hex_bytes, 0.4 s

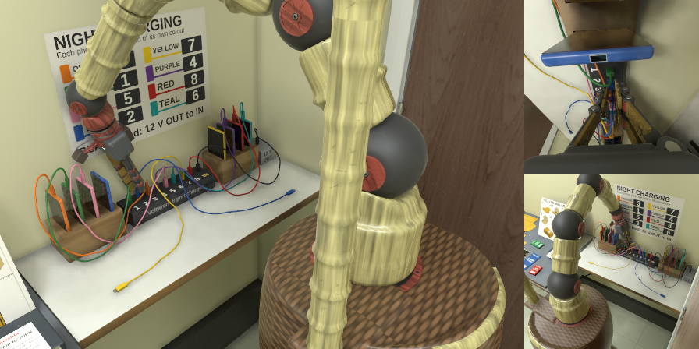R -318 605 977, 19 94 27, -72 -5 69, 14. Base. Camera 695, 0 51 86, 100 0 0

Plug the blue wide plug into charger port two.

820804854800800800F09800800800
